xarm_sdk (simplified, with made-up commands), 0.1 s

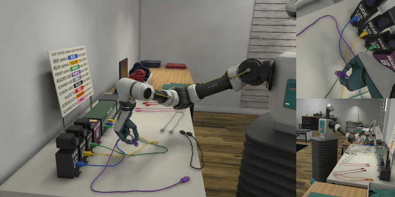R 400 -507 886, -45 32 -84, 67 -50 -55, 5, tips 17 32 124, 16 59 125, 6 45 62, -10 43 56, -22 42 50. Base. Camera 1021 103 1325, -73 -62 -28, -66 75 2
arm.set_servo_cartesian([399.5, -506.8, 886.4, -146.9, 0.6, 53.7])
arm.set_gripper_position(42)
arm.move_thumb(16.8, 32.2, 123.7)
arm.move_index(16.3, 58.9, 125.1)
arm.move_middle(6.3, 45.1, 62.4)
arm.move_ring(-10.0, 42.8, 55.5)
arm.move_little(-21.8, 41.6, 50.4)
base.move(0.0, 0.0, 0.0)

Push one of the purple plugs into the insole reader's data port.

arm.set_servo_cartesian([399.6, -507.0, 886.2, -146.9, 0.7, 53.7])
arm.set_gripper_position(0)
arm.move_thumb(17.6, 44.8, 119.9)
arm.move_index(17.7, 45.9, 120.3)
arm.move_middle(6.2, 44.4, 63.0)
arm.move_ring(-10.0, 42.6, 55.7)
arm.move_little(-21.5, 41.6, 50.3)
base.move(8.2, 3.4, -5.5)
